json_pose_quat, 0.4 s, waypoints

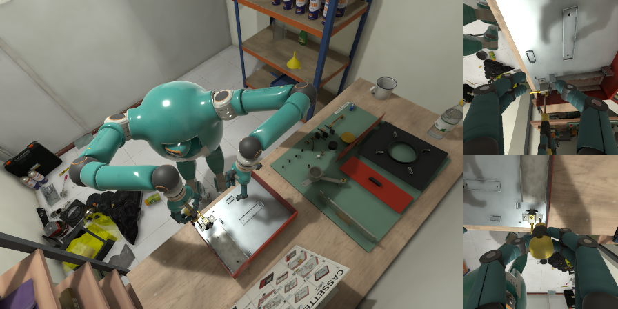R 499 30 197, 5 0 -100, 60 -80 3, 22, tips 0 -21 144, 12 17 145, -12 19 146. L 428 192 142, 11 -35 -93, 96 27 1, 46, tips 0 32 145, 12 -31 147, -12 -31 146. Base. Camera 820 223 972, -56 -1 -83, 17 98 -13
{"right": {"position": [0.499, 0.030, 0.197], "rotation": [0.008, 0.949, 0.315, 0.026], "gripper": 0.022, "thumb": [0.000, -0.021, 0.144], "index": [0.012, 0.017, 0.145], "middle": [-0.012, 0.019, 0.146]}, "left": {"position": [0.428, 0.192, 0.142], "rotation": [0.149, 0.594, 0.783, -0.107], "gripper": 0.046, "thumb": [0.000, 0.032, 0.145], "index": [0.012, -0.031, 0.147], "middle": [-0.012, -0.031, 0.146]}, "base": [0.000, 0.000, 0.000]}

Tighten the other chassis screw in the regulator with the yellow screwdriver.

{"right": {"position": [0.500, 0.029, 0.196], "rotation": [0.024, 0.988, -0.151, 0.024], "gripper": 0.007, "thumb": [0.000, 0.015, 0.124], "index": [0.012, -0.013, 0.130], "middle": [-0.012, -0.009, 0.132]}, "left": {"rotation": [0.152, 0.596, 0.781, -0.110], "gripper": 0.045, "middle": [-0.012, -0.030, 0.146]}}
